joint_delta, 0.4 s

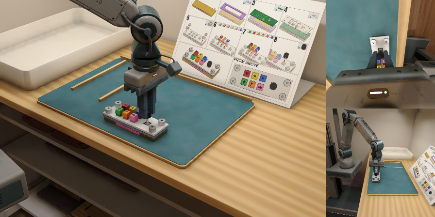R joints 36 19 1 105 0 56 -134, 445 -270 853, -1 1 -100, -99 -16 0, 19. Torso joints 345. Camera -167 -991 1428, 58 63 -52, 73 -68 0

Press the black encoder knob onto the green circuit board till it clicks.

R501503500505500491499490
